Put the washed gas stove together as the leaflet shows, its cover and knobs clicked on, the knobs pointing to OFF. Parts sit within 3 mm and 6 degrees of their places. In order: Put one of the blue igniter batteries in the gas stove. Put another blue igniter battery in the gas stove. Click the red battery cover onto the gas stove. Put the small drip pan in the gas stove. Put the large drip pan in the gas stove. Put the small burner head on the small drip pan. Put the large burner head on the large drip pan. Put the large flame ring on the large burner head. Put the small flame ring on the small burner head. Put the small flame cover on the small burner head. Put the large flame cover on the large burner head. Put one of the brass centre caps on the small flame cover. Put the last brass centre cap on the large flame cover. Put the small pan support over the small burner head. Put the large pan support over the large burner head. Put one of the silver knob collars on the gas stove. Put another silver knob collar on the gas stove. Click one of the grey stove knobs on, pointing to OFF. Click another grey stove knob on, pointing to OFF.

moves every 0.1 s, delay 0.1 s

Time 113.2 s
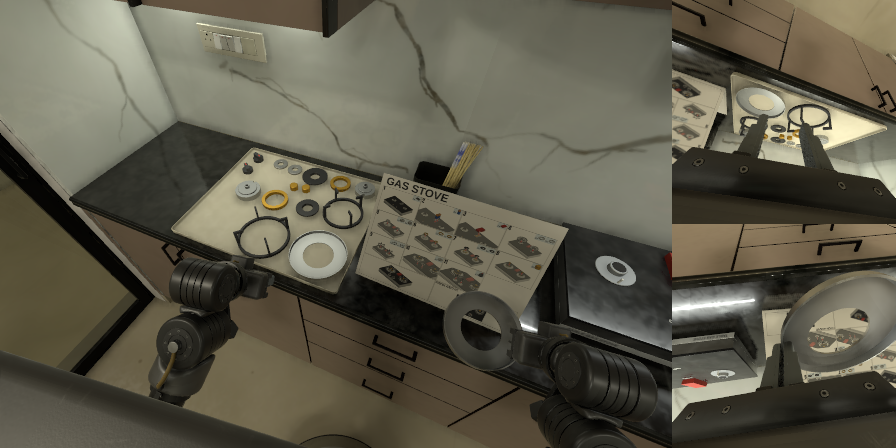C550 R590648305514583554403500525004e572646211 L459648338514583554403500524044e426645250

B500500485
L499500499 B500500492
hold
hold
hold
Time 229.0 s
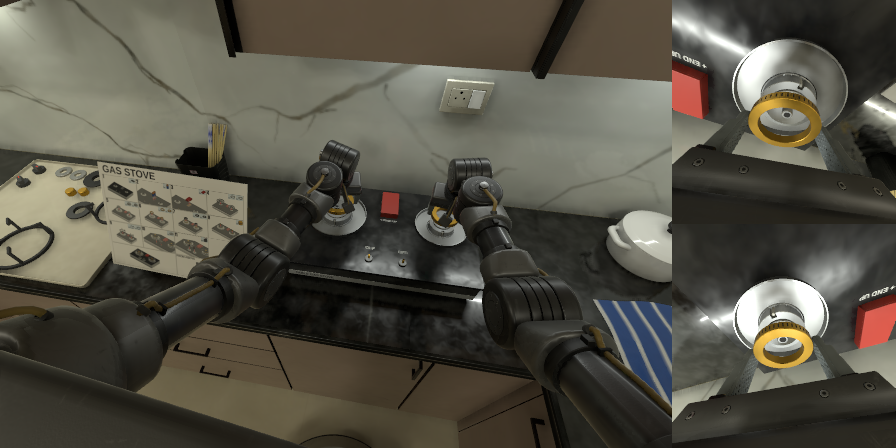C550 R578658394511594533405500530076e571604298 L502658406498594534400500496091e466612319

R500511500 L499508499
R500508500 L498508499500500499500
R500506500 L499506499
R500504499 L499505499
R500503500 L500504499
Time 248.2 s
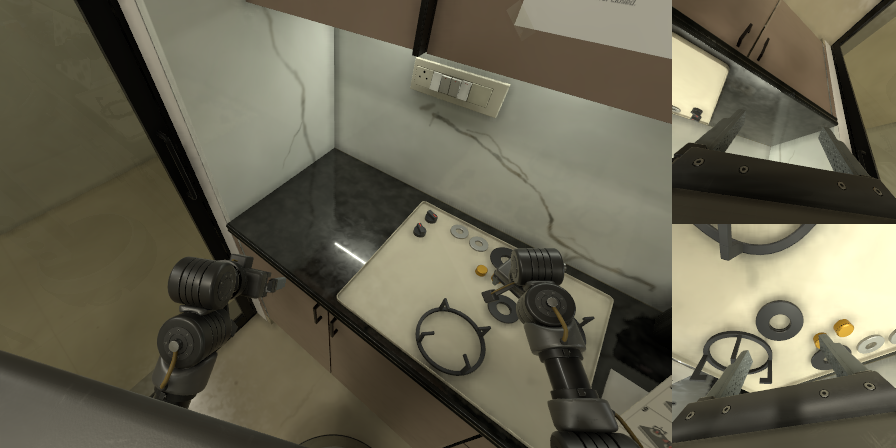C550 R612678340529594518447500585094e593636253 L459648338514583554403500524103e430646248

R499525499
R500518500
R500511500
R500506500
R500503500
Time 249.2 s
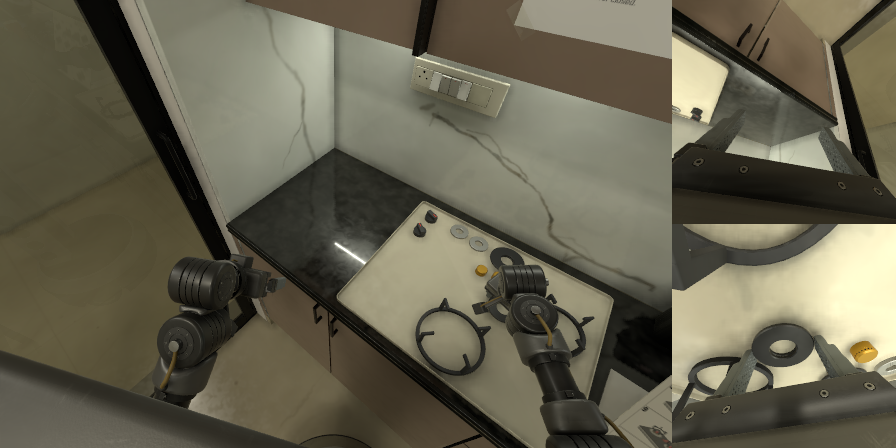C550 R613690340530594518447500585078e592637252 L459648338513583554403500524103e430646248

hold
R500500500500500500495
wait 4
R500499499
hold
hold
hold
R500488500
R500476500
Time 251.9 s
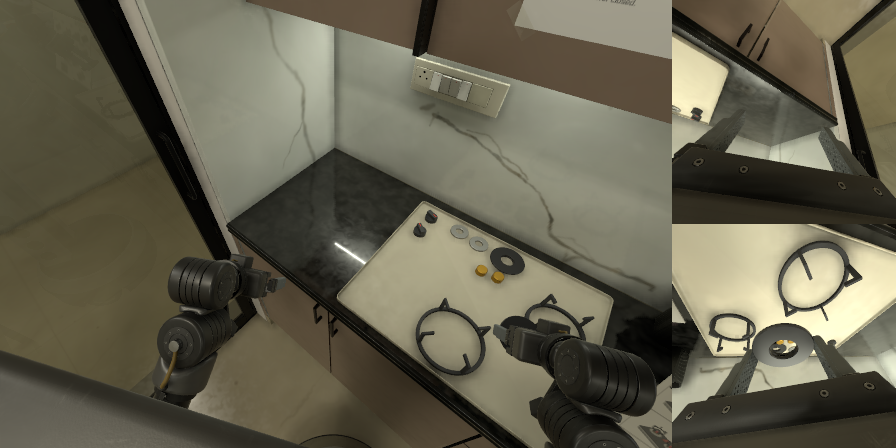C550 R590647305514583554403500525078e572646213 L459648338514583554403500524103e430646248

hold
B500500499
B500500495
B500500487
B500500478
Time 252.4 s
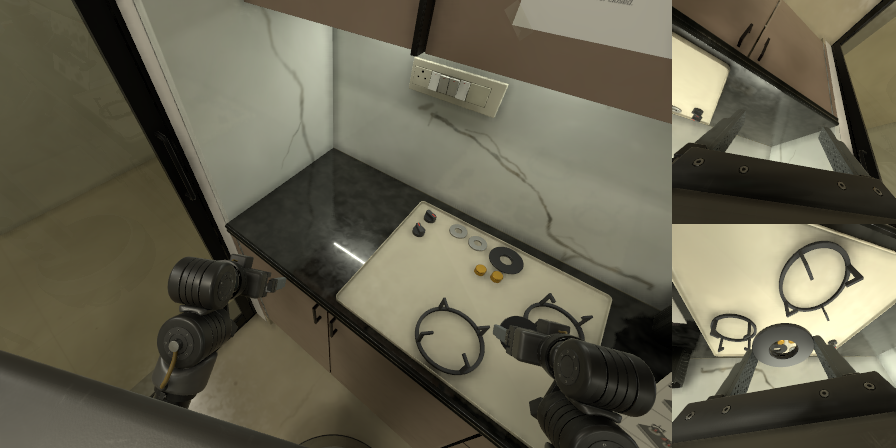C550 R590647306514583554403500525078e573646213 L459648338514583554403500524103e430646248

R501500499 L501500500 B500500469
B500500460
L501500500 B500500451
B500500444
R501500499 B500500437
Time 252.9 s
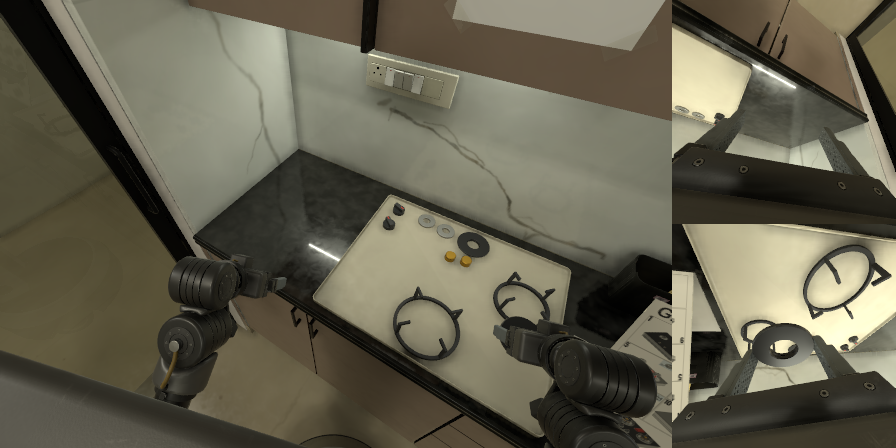C550 R590647305514583554403500525078e572646213 L459648338514583554403500524103e430646248

L501499500 B500500432
B500500427
B500500422
B500500418
R500499499 B500500416
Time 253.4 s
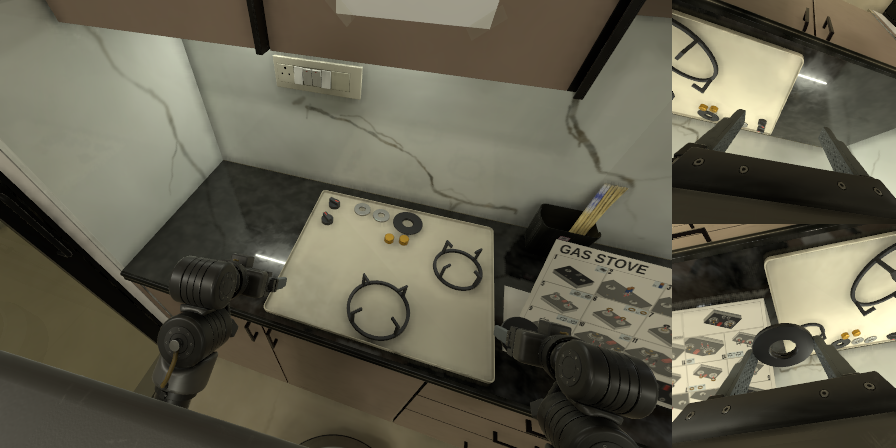C550 R591648305514583554403500525078e572646213 L459648338514583554403500524103e430646248

B500500415
B500500415
L500500500 B500500415
B500500417
B500500420
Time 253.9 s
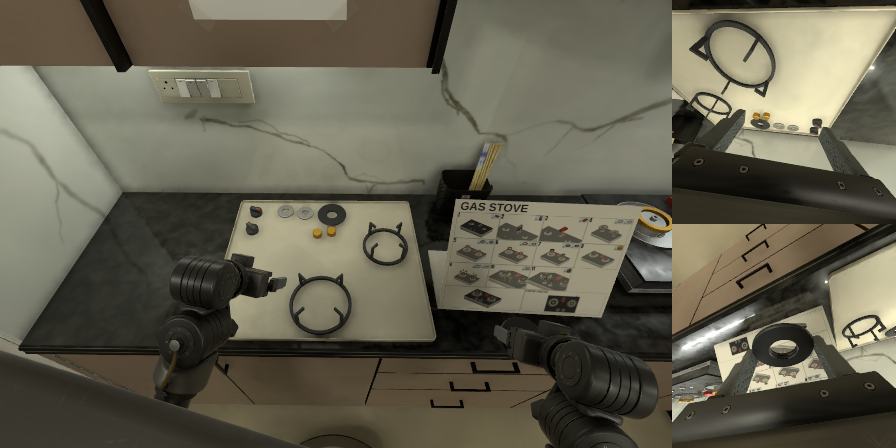C550 R591647305514583554403500525078e572646213 L459648338513583554403500524103e430646248

B500500425
B500500430
B500500434
B500500442
L499500499 B500500449
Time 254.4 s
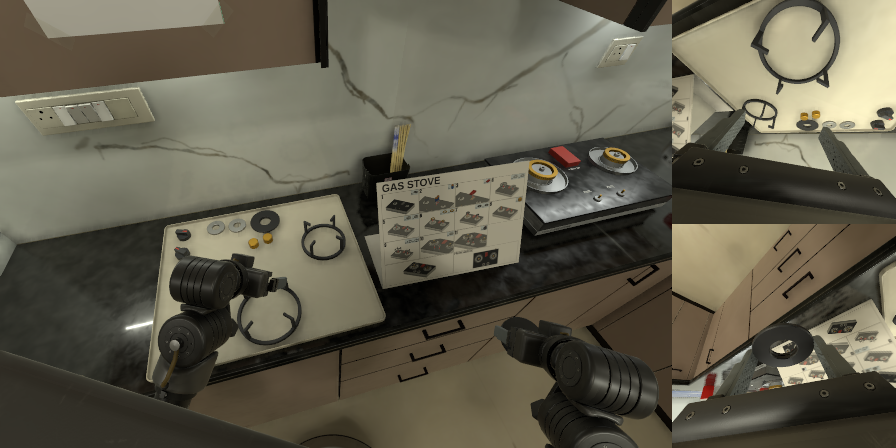C550 R591647305514583554403500525078e572646213 L459648338513583554403500524103e430646248

B500500457
R499499501 B500500465
L499500500 B500500474
B500500484
R499500501 L499500500 B500500493
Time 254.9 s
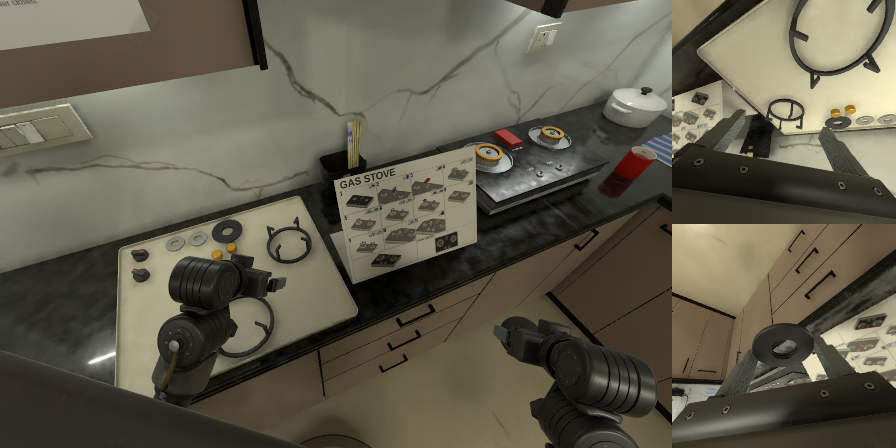C550 R590647305514583554403500525078e572646213 L459648338513583554403500524103e430646248

hold
hold
hold
hold
L492504512499499500507
L483509525497498500500
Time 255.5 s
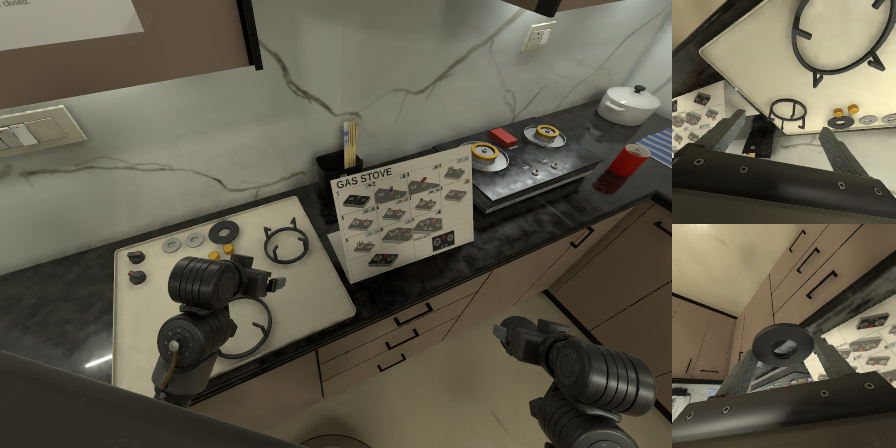C550 R590647306514583554403500525078e572646213 L459648338513583554403500524103e430646248

L475514537496497501500
L470516543496497501500
L466517548496496501500
L465518549495496501500
L464518549495496502500
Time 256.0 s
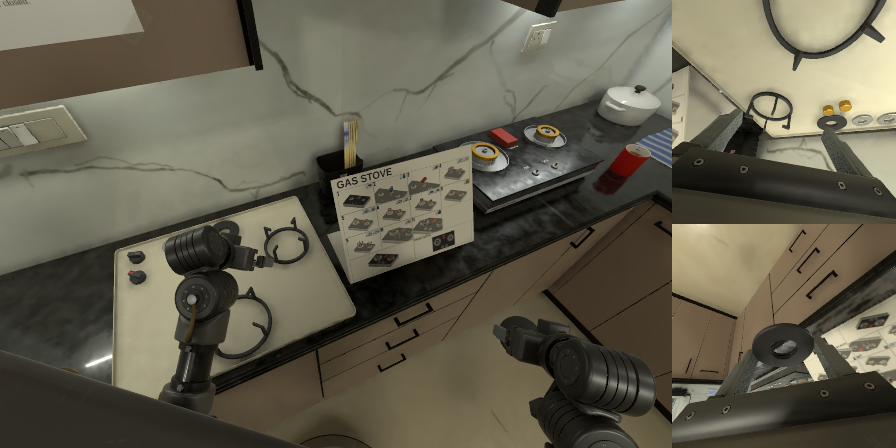C550 R590647306514583554403500525078e572646213 L446655356511586549402501520110e442646263

L464518549495496502500
L464517549495496502500
L464517549495496501500
L465517549496496501500
L467516546496496501500
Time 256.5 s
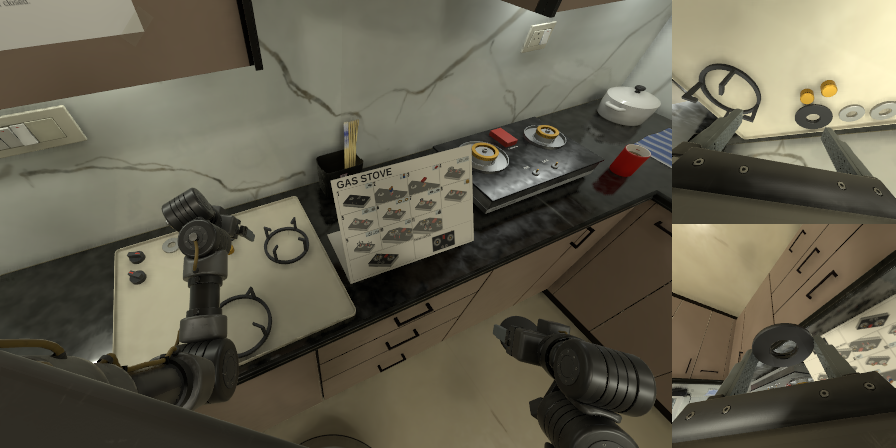C550 R590647306514583554403500525078e572646213 L427665384506591540401501513110e445636294

L469514542496496502500
L473512535497497501500
L479509528498498501500
L485506521498498501500
L490503512
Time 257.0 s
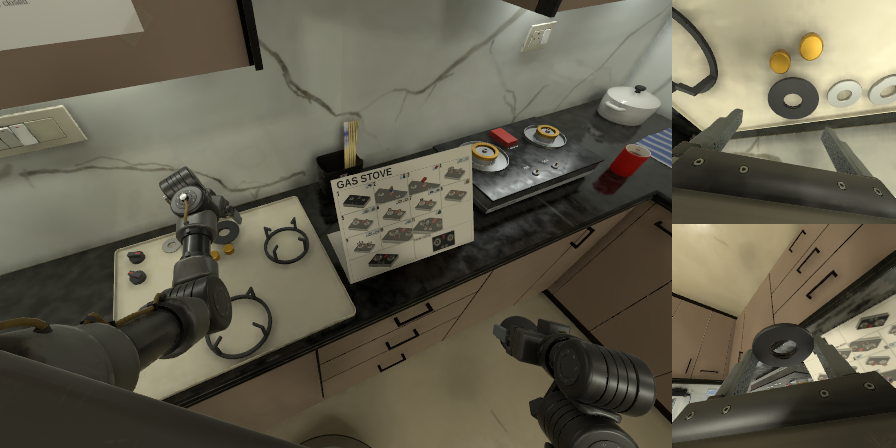C550 R590647305514583554403500525078e572646213 L414672401504594535400501508110e439625310

hold
hold
hold
L500513500
L500526500
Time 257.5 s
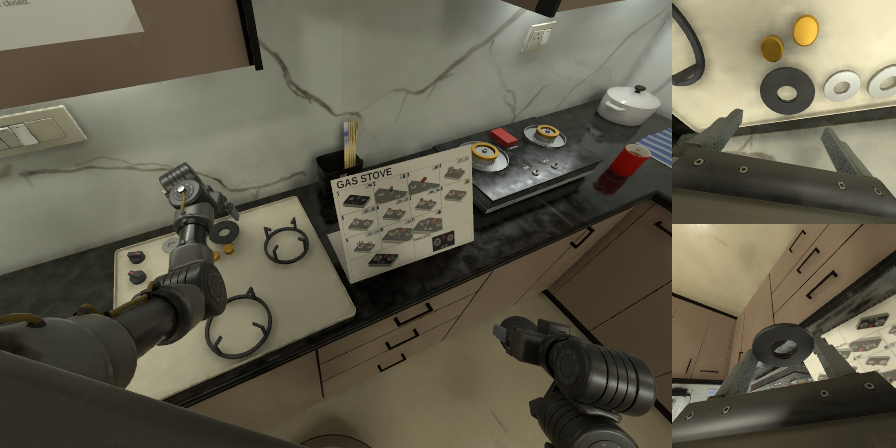C550 R590647306514583554403500525078e572646213 L412673405502594534400500507110e437623314

L501532500
L501530500
L500524500
L499517500
L500510500
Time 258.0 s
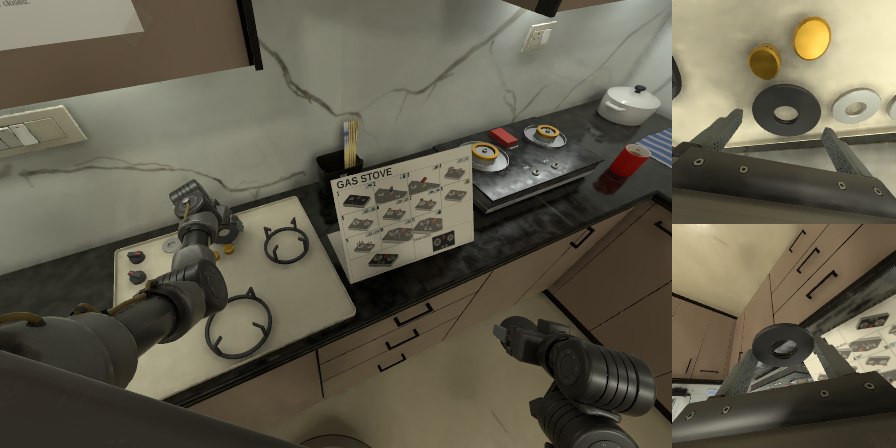C550 R590647306514583554403500525078e572646213 L412687404502594534400500507110e437622314

L500507500
L500503500
L500502500501500500479
hold
L500500499500500500500
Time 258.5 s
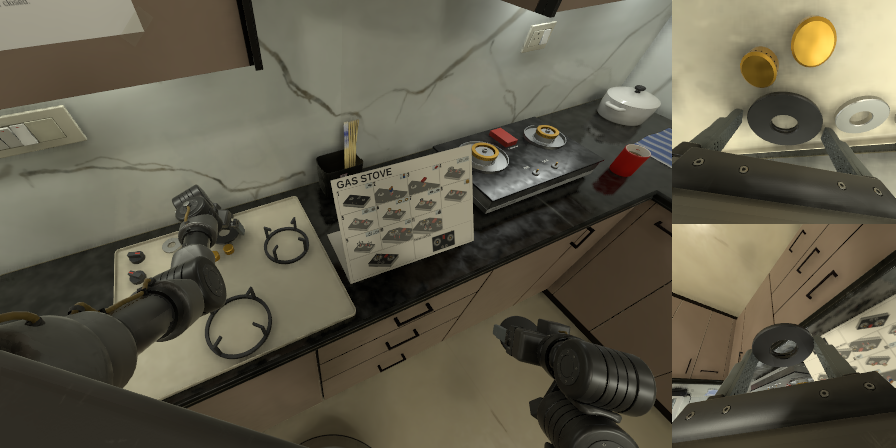C550 R590647306514583554403500525078e572646213 L412690405502594534400500507110e437622315

hold
hold
hold
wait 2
L500487500
L500473500
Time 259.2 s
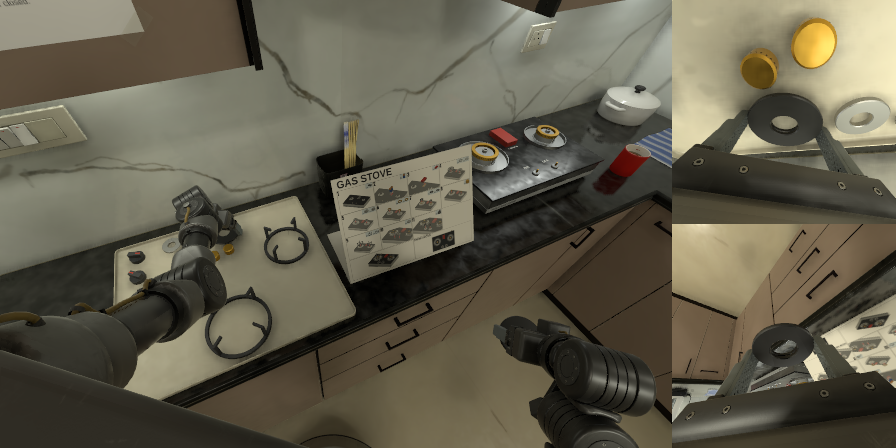C550 R590647306514583554403500525078e572646213 L412691404502594534400500507094e437622315

L501457498501501500500
L505448493502501500500
L516451478503502500500
L527462462504503499500
L534475451505504499500
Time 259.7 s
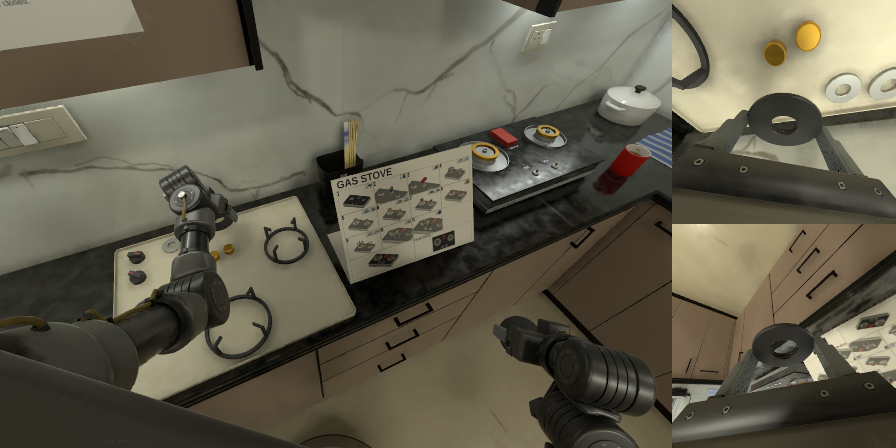C550 R590647305514583554403500525078e572646213 L415670401503593537400500508094e439627309

L537480447505504499500
L538483446505504499500
L538484446505504499500
L538484446505504498500
L537484446505504498500e492514448
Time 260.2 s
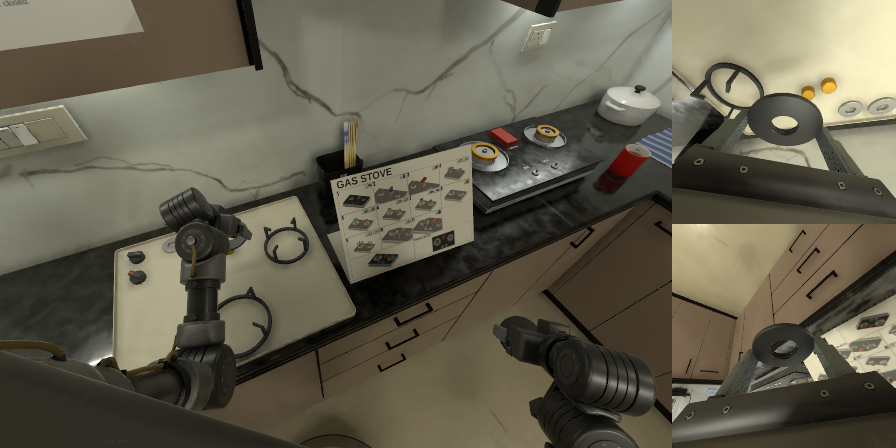C550 R590647306514583554403500525078e572646213 L435658372507589546401500515094e444643276

L537483446505504499500e484511449
L536484447504504499500e477507451
L532486454504504499500e477503459
L529488460504504499500e478501466
L523490468503503499500e482500475
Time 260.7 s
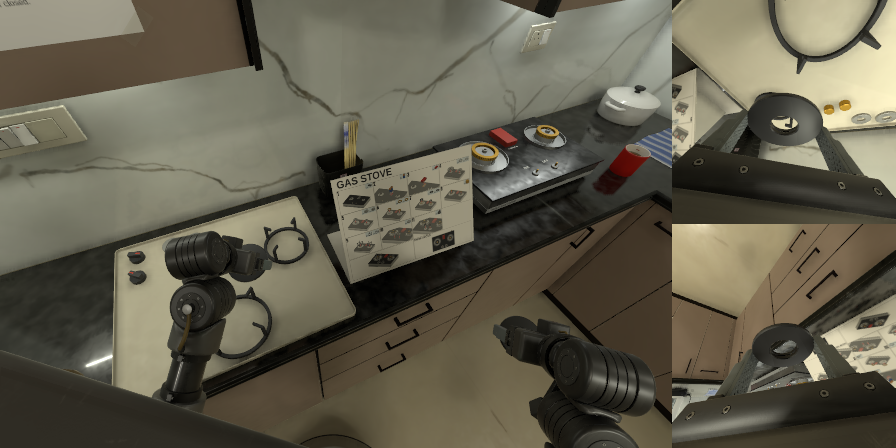C550 R590647306514583554403500525078e572646213 L453650347511585552402500522094e432646254

L518492475502502499500e486499482
L510495486e493499490
Le497499496
L501500500
hold
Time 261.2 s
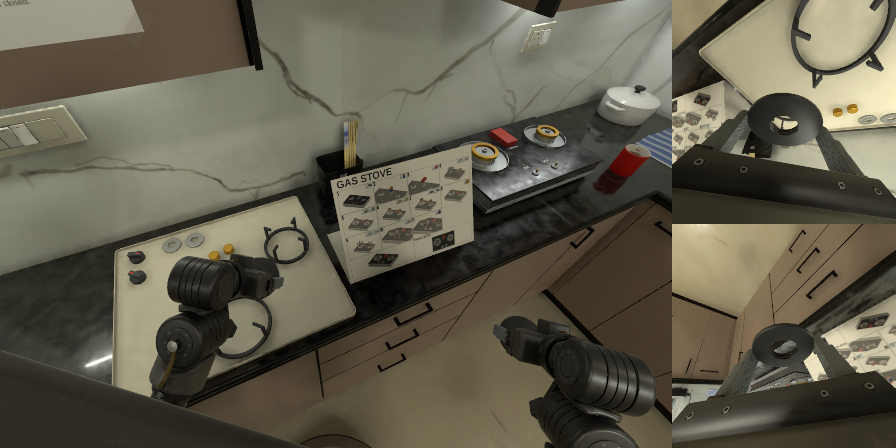C550 R590647306514583554403500525078e572646213 L459648338513583554403500524094e428646249

B500500499
B500500494
B500500485
B500500474
L501499500 B500500463
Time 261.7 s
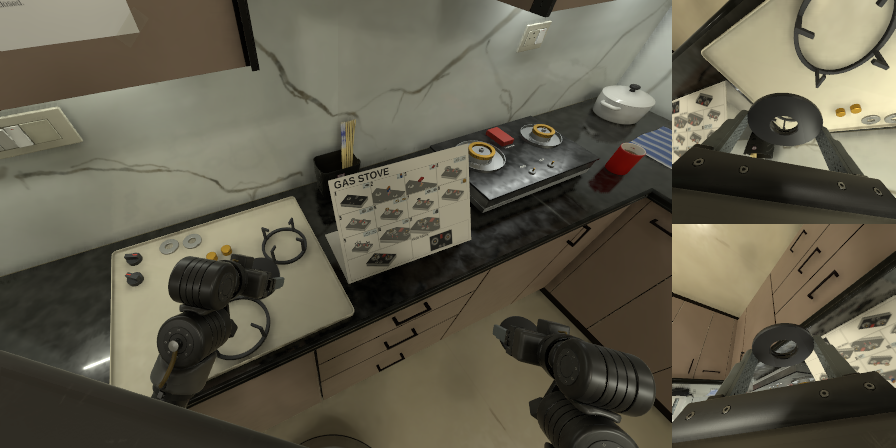C550 R590648306514583554403500525078e572646212 L459648338513583554403500524094e429646249

R501500499 B500500454
B500500445
R501499499 L501499499 B500500437
R501499499 B500500430
B500500424
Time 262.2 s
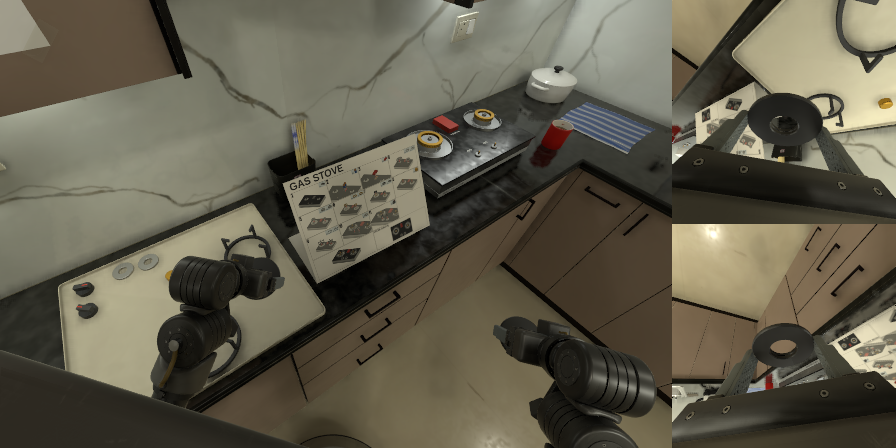C550 R591648305514583554403500525078e572646211 L459648338513583554403500524094e429646251

B500500420
L501499500 B500500418
B500500417
R500499499 B500500417
L499499499501501500500 B500500420
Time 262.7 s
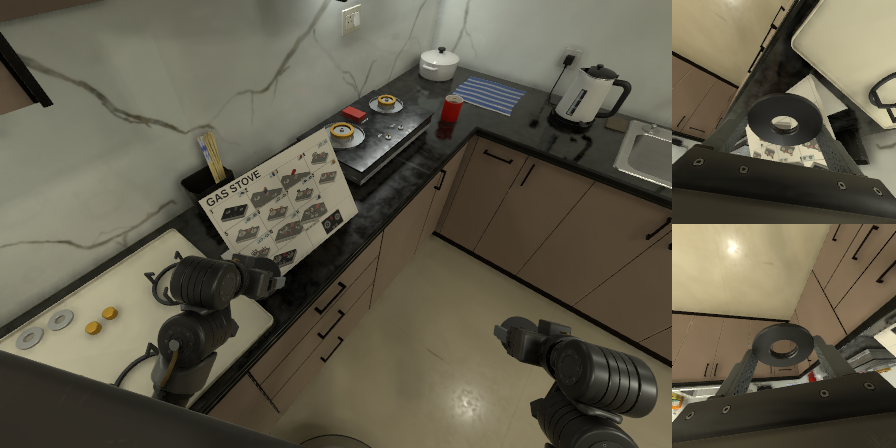C550 R591648305514583554403500525078e572646213 L459648338513583554403500524094e428646249

B500500422
B500500427
B500500432
B500500440
B500500447
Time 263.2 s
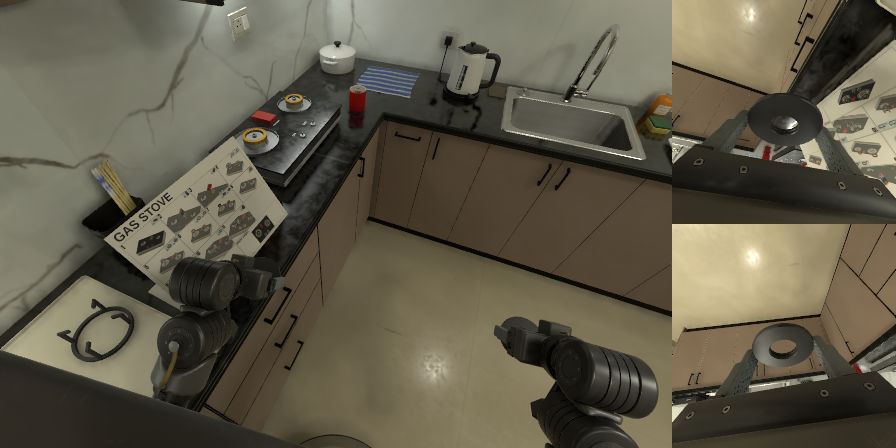C550 R591648305514583554403500525078e572646213 L459648338514583554403500525094e428646248

R499500500 B500500456
B500500468
B500500478
R499499500 L498500499 B500500488
R499499501 L498500499500499500500
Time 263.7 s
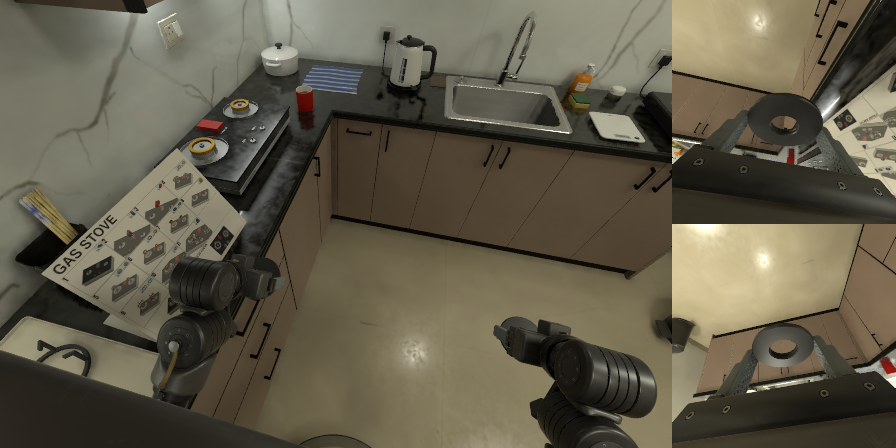C550 R590648305514583554403500525078e572646213 L459648338514583554403500525094e428646248

R499499501
hold
hold
hold
hold
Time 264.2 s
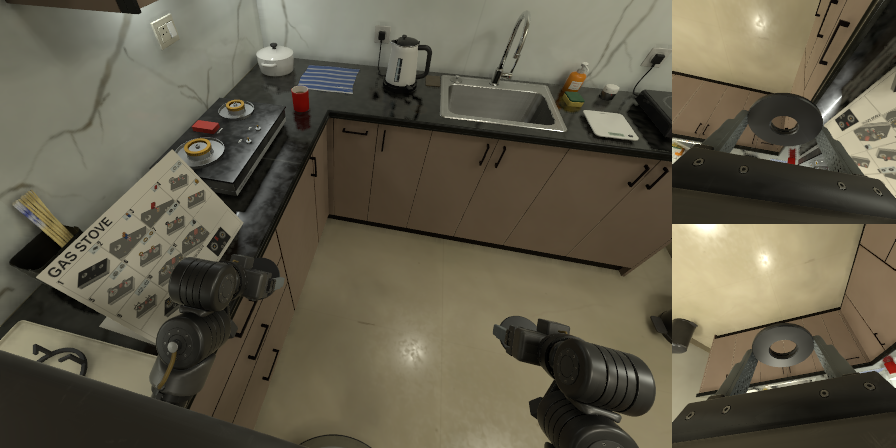C550 R590648306514583554403500525078e572646213 L459648338513583554403500524094e428646248

B503500500
B507500500
B512500500
B517500500
B523500499
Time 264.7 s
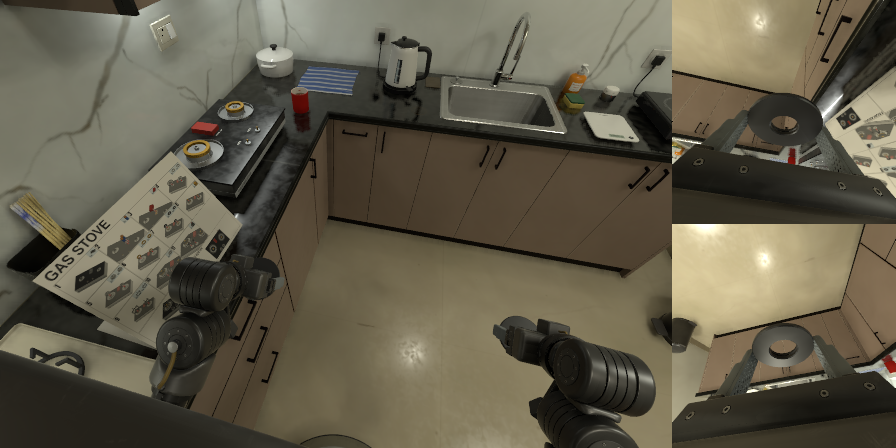C550 R590647306514583554403500525078e572646213 L459648338513583555403500524094e428646248

B527500499
B532500499
B536500500
B541500500
B545500500
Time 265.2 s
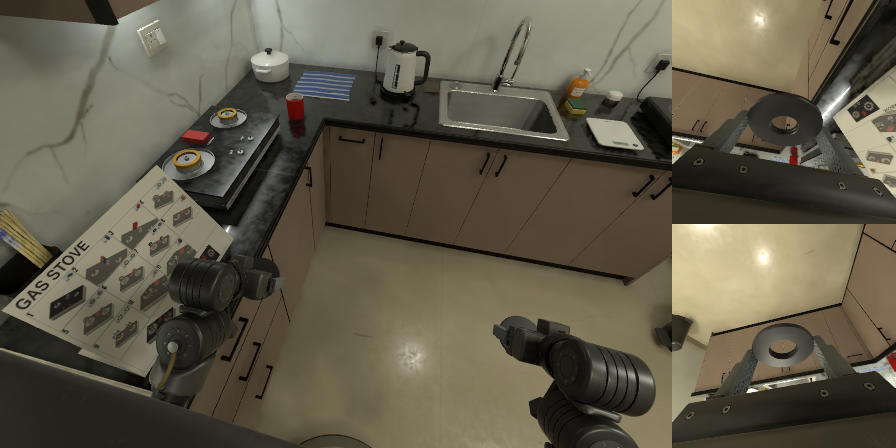C550 R590647306514583554403500525078e572646211 L459648338513583555403500524094e427646247

B549500500
B553500500
B557500499
B559500499
B562500499
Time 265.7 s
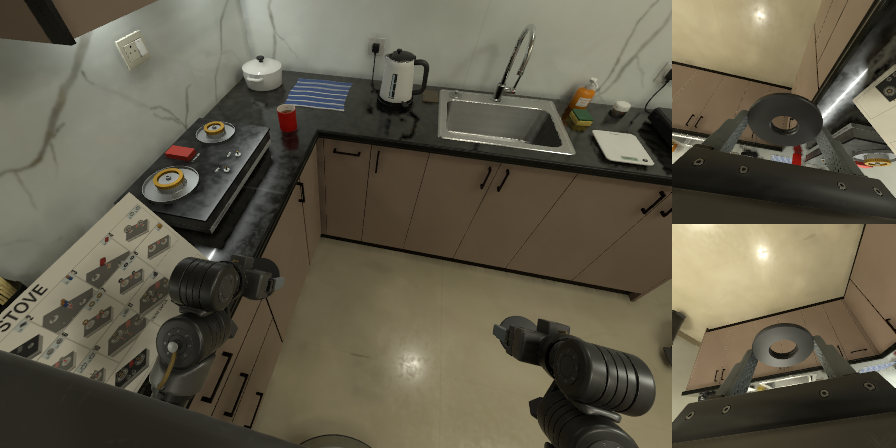C550 R590648306514583554403500525078e572646213 L459648338513583554403500524094e428646248

B566500500
B569500499
B570500499
B573500499
B574500500
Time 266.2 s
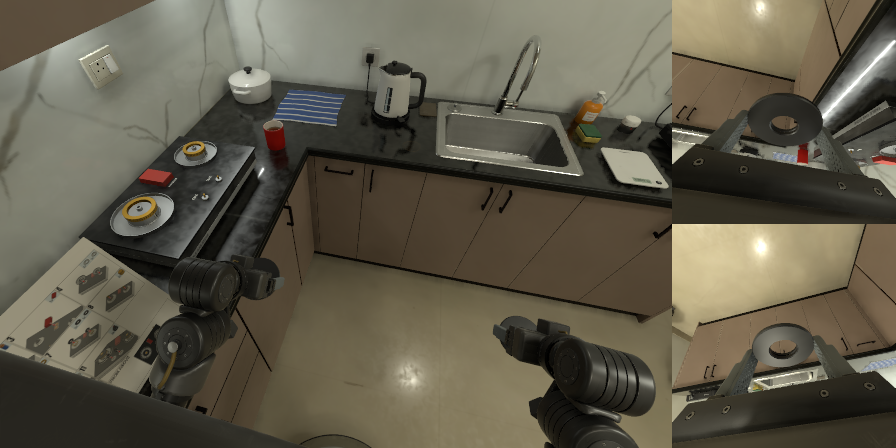C550 R590648306514583554403500525078e572646213 L459648338513583554403500524094e428646248

B577500500
B577500499
B577500499
B578500499
B578500500
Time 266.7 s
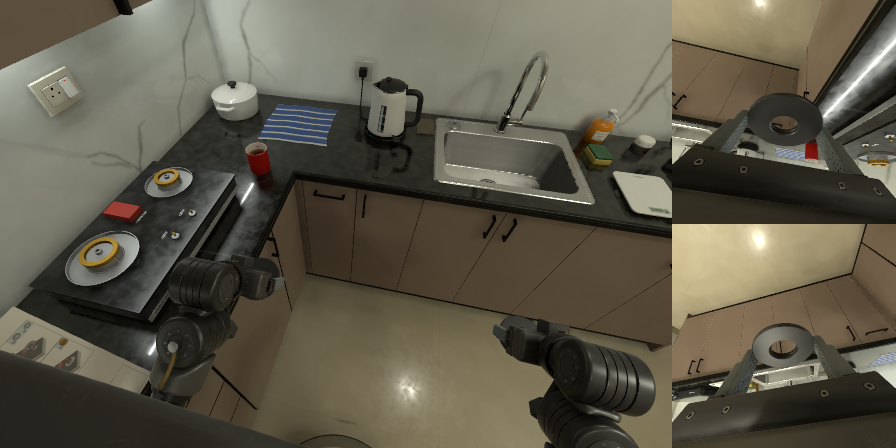C550 R590648305514583554403500525078e571646209 L459648338513583554403500524094e427646244

B579500499
B577500499
B577500499
B575500500
B573500500
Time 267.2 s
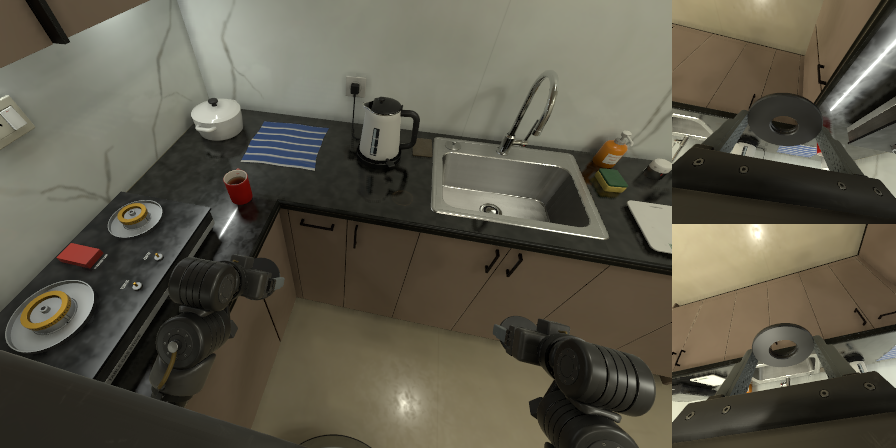C550 R590648305514583554403500525078e571646209 L459648338513583554403500524094e427646244

B571500499
B570500499
B568500499
B565500500
B562500499
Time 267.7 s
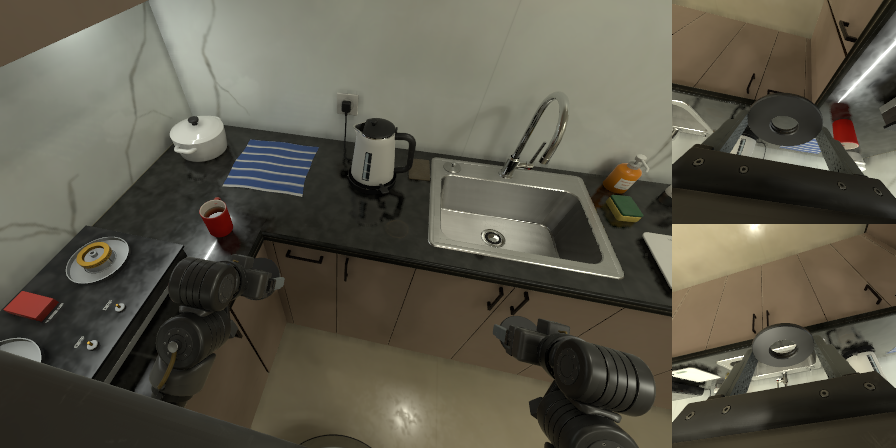C550 R590648305514583554403500525078e572646213 L459648338513583554403500524094e428646248

B559500499
B556500499
B552500500
B547500500
B544500500
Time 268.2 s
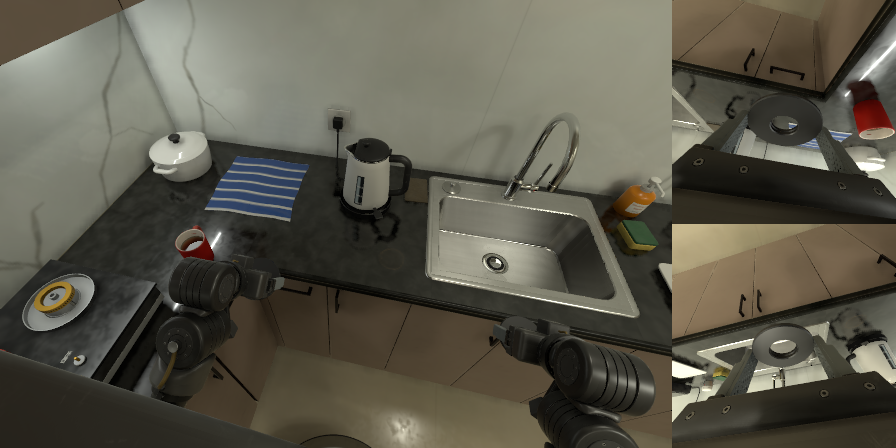C550 R590648305514583554403500525078e571646210 L459648338513583554403500524094e427646245

B540500500
B535500500
B530500500
B525500500
B521500500
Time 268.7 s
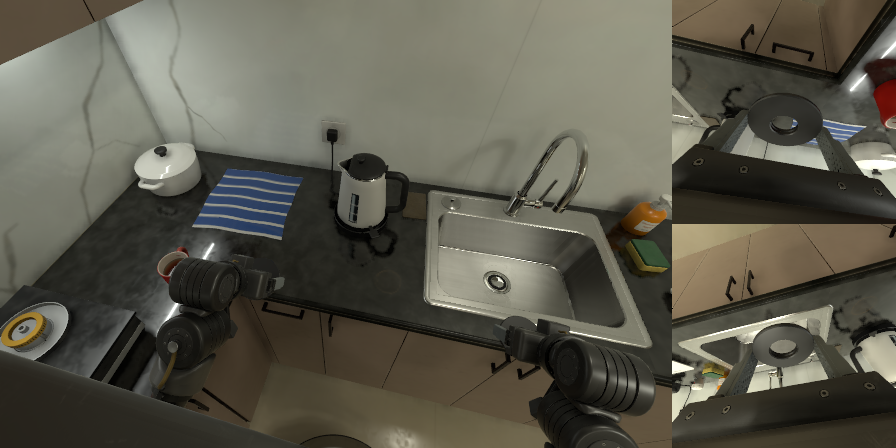C550 R590648305514583554403500525078e572646211 L459648338513583554403500524094e427646246

B516500499
B511500500
B505500500
B502500502
B500500506
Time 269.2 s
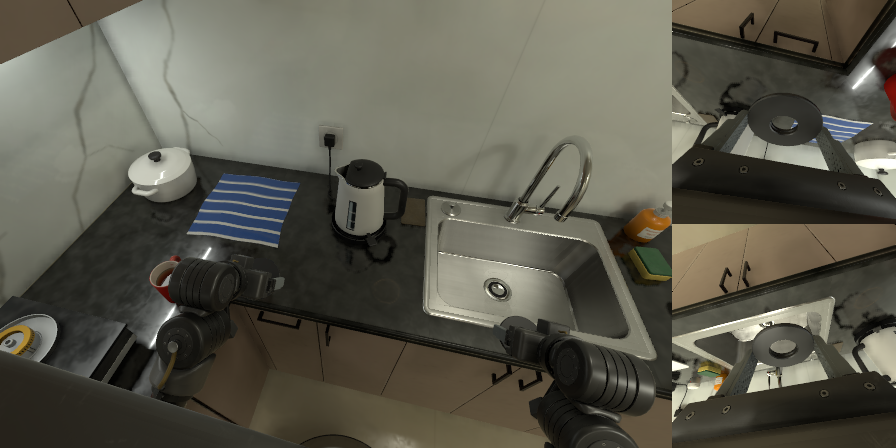C550 R590648305514583554403500525078e572646213 L459648338513583554403500524094e428646248

B500500513
B500500521
L499500500 B500500529
R499500501 B500500536
L499499499 B500500542
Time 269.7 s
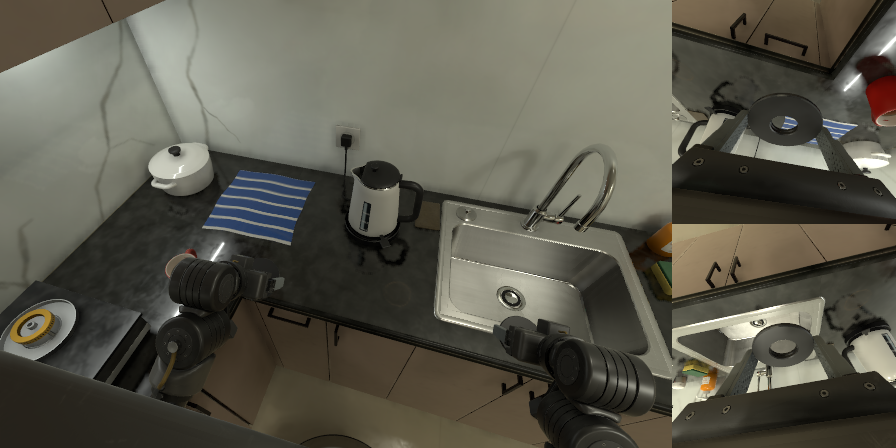C550 R590648306514583554403500525078e572646213 L459648338513583554403500524094e427646248

B500500548
B500500553
R500499500 B500500559
L499499500 B500500565
R499499500 B500500569
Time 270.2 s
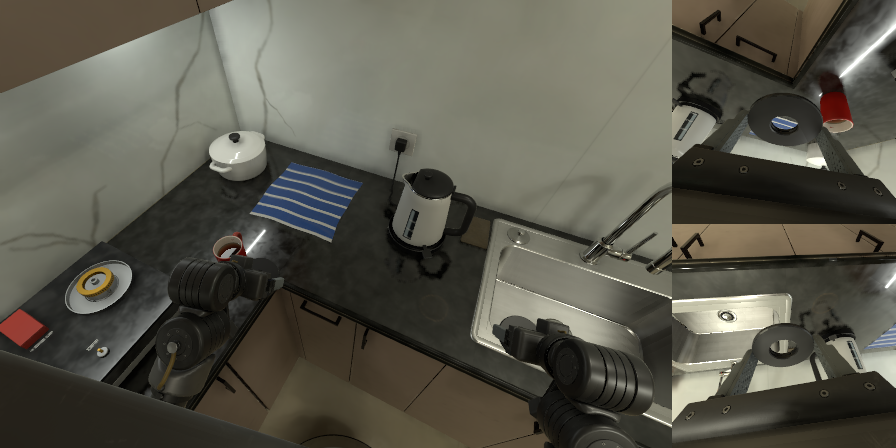C550 R590648306514583554403500525078e572646213 L458648338513583554403500524094e428646248

B500500573
B500500578
B500500582
B500500583
B500500585
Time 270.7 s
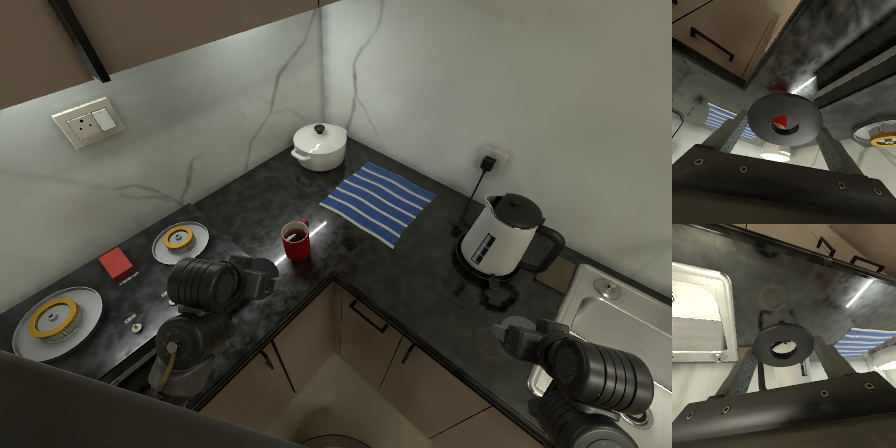C550 R590648306514583554403500525078e572646211 L458648338513583554403500524094e429646250

R500500500 B500500587
B500500588
R499499500 L499500499 B500500588
B500500588
B500500586
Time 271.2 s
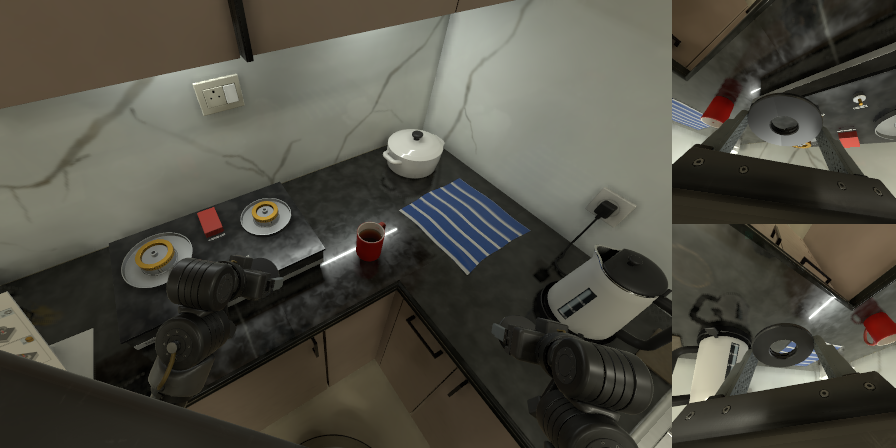C550 R590648306514583554403500525078e573646213 L458648338513583554403500524094e428646248

B500500586
B500500584
B500500579
B500500576
B500500573
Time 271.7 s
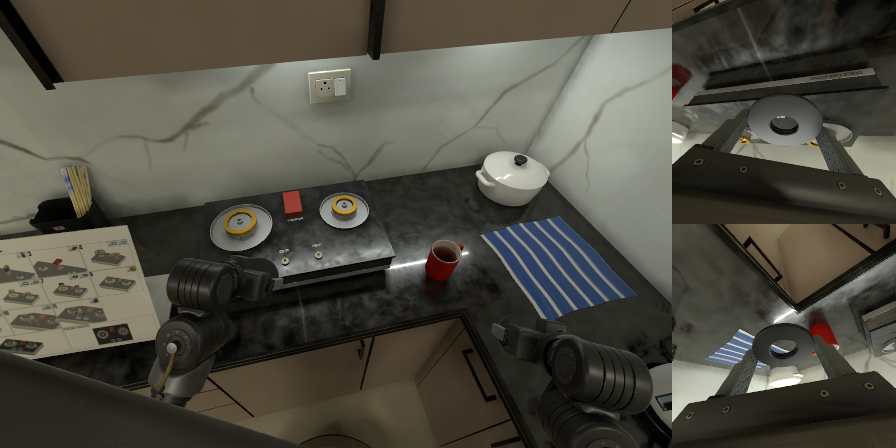C550 R590647306514583554403500525078e572646211 L458648338513583554403500524094e429646250

R501500499 B500500569
L501499500 B500500564
B500500558
R500499499 B500500553
B500500547
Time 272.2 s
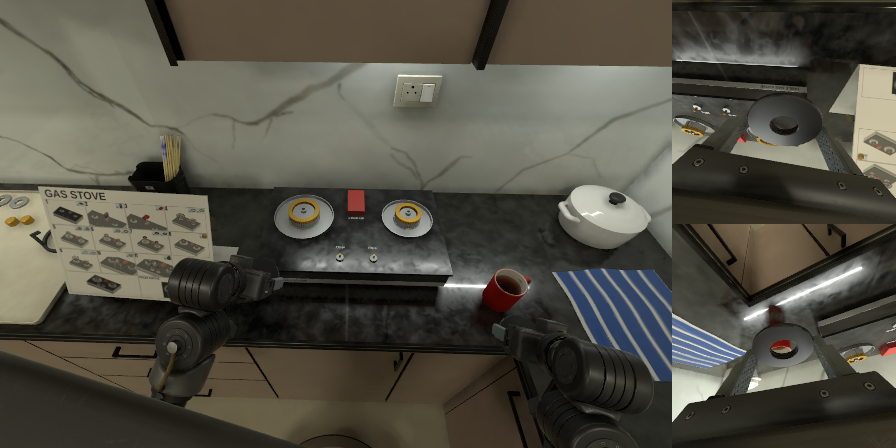C550 R590648306514583554403500525078e573646213 L459648338513583554403500524094e428646248

B500500541
B500500534
B500500526
R501500499 L501499500 B500501520
B500501513
